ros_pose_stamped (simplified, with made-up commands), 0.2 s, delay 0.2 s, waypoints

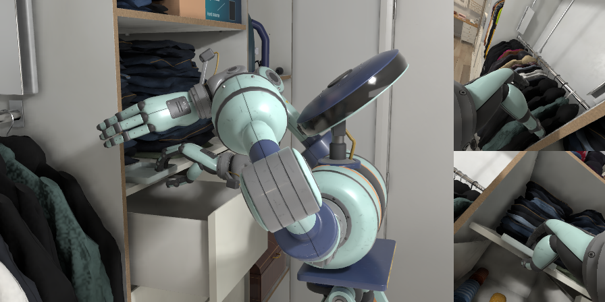R 437 104 7, 82 6 -57, 57 2 82, 28, tips 15 26 124, 21 70 124, 4 69 125, -13 68 121. L 386 345 161, 89 -18 -41, -19 -98 1, 96, tips 15 12 123, 21 -106 124, 4 -106 125, -13 -107 122. Camera -152 1202 291, 36 -92 -18, -93 -36 -1
right_pose: {position: {x: 0.4367, y: 0.1040, z: 0.0069}, orientation: {x: 0.609, y: 0.642, z: 0.344, w: 0.314}}
right_gripper: {position: 0.0284}
right_thumb: {thumb_x: 0.0150, thumb_y: 0.0258, thumb_z: 0.1240}
right_index: {index_x: 0.0210, index_y: 0.0696, index_z: 0.1241}
right_middle: {middle_x: 0.0043, middle_y: 0.0688, middle_z: 0.1252}
right_ring: {ring_x: -0.0129, ring_y: 0.0685, ring_z: 0.1209}
left_pose: {position: {x: 0.3864, y: 0.3449, z: 0.1609}, orientation: {x: 0.837, y: -0.078, z: 0.539, w: 0.059}}
left_gripper: {position: 0.0960}
left_thumb: {thumb_x: 0.0150, thumb_y: 0.0120, thumb_z: 0.1231}
left_index: {index_x: 0.0211, index_y: -0.1056, index_z: 0.1242}
left_middle: {middle_x: 0.0039, middle_y: -0.1062, middle_z: 0.1253}
left_ring: {ring_x: -0.0126, ring_y: -0.1069, ring_z: 0.1215}

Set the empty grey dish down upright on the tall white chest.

right_pose: {position: {x: 0.4339, y: 0.0974, z: 0.0269}, orientation: {x: 0.609, y: 0.641, z: 0.344, w: 0.315}}
right_gripper: {position: 0.0363}
right_thumb: {thumb_x: 0.0146, thumb_y: 0.0215, thumb_z: 0.1245}
right_index: {index_x: 0.0210, index_y: 0.0726, index_z: 0.1251}
right_middle: {middle_x: 0.0043, middle_y: 0.0724, middle_z: 0.1257}
right_ring: {ring_x: -0.0129, ring_y: 0.0725, ring_z: 0.1219}
left_pose: {position: {x: 0.3862, y: 0.3442, z: 0.1611}, orientation: {x: 0.836, y: -0.077, z: 0.540, w: 0.059}}
